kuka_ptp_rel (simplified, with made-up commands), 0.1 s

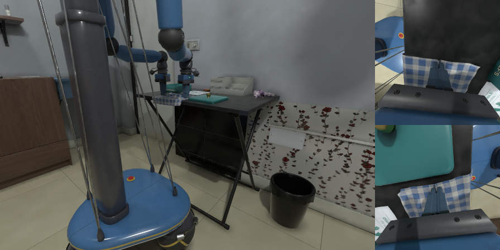R joints -30 2 86 0 -88 -60, 400 -32 757, 1 0 -100, -100 -1 -1, 3. L joints -9 -5 93 0 -89 -81, 400 164 756, 0 0 -100, 100 0 0, 2. Torso joints 724. Base. Camera -420 -717 922, 73 60 -31, 63 -77 0

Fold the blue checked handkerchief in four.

R: PTP_REL {A1 0.40, A2 0.65, A3 2.34, A4 0.00, A5 -2.97, A6 -0.41}
R: GRIP(5.2)
L: PTP_REL {A1 0.37, A2 0.76, A3 2.25, A4 -0.01, A5 -2.99, A6 -0.38}
L: GRIP(5.3)
